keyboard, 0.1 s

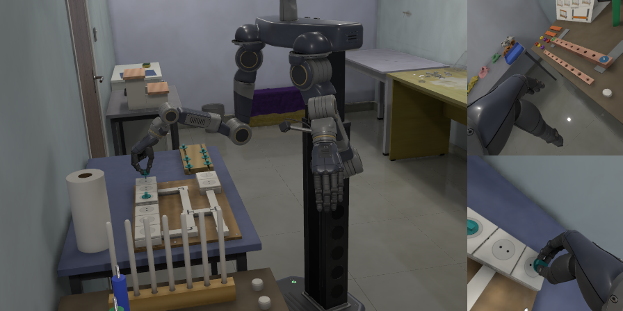R -376 684 1874, 1 100 1, -99 1 -17, 7, tips 15 35 124, 24 57 126, 6 57 125, -10 42 56, -22 42 51. L 193 557 1250, 0 100 0, 8 0 100, 96, tips 15 12 123, 21 -106 124, 4 -106 125, -13 -107 122, -28 -104 102. Base. Camera 772, -2 33 95, 100 6 0

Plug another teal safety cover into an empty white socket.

R> f1 x7
